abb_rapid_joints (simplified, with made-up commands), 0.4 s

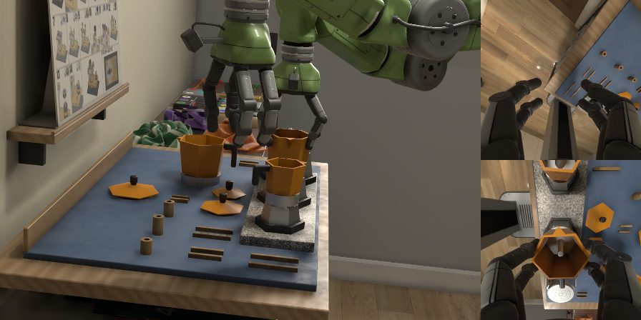R joints -35 -16 47 87 106 164 139, 374 7 984, 0 0 -100, 100 2 0, 57, tips 19 -37 146, 18 36 146, -18 36 146, -18 -37 146. L joints 30 -18 92 42 114 155 -151, 438 401 1085, 0 0 -100, 57 -82 0, 61, tips 18 38 146, 18 -38 147, -18 -38 147, -18 38 147. Torso joints 827. Base. Camera 343 1446 1329, 8 -96 -26, -99 -10 8
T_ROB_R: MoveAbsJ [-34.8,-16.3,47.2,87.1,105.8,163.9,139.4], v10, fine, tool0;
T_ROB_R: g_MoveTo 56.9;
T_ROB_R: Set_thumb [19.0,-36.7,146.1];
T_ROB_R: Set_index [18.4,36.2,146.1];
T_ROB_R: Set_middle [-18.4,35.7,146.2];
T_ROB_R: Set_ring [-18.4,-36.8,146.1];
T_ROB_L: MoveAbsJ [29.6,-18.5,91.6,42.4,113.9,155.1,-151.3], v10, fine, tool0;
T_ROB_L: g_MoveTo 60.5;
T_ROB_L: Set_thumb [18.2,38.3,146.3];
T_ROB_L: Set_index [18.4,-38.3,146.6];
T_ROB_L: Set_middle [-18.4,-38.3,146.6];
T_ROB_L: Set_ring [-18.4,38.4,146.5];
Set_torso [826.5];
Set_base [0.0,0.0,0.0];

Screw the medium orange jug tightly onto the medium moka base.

T_ROB_R: MoveAbsJ [-34.8,-17.0,48.8,86.3,105.0,164.7,138.7], v20, fine, tool0;
T_ROB_R: g_MoveTo 59.6;
T_ROB_R: Set_thumb [19.1,-37.9,146.1];
T_ROB_R: Set_index [18.4,37.9,146.4];
T_ROB_R: Set_middle [-18.4,37.3,146.4];
T_ROB_R: Set_ring [-18.4,-38.7,146.4];
T_ROB_L: Set_thumb [18.1,38.1,146.2];
T_ROB_L: Set_index [18.4,-38.9,146.6];
T_ROB_L: Set_middle [-18.4,-38.7,146.3];
T_ROB_L: Set_ring [-18.4,38.1,146.5];
Set_base [0.0,-0.1,0.0];
